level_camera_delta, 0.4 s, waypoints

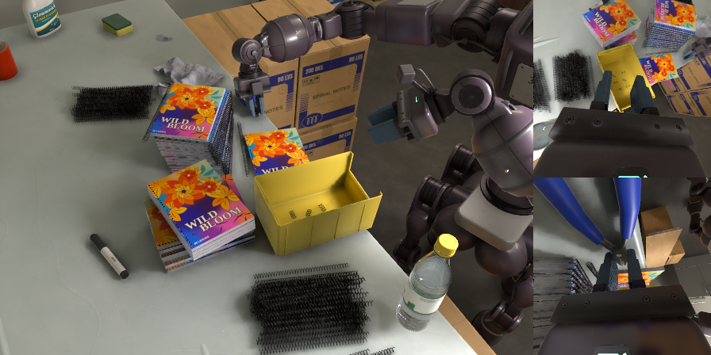R -19 913 1143, 15 92 -35, 93 -1 37, 18. L 217 601 703, -82 57 11, 14 2 99, 32. Camera 939, 1 73 69, 100 -1 0

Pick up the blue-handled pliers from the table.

R537377506498537463483 L493498520500500500500
